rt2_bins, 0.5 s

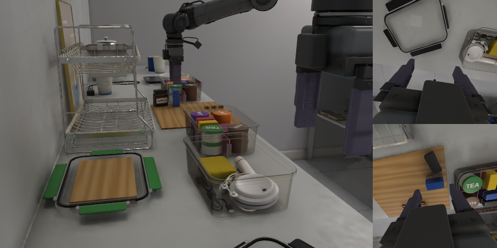R 442 -514 109, 0 0 -100, 0 -100 0, 68. L 419 409 197, 0 0 -100, 0 -100 0, 94. Base. Camera 674 758 324, -20 -93 -29, -98 21 0

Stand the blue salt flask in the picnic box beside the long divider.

0 129 128 103 128 128 128 69 128 128 128 128 128 128 0 128 128 128
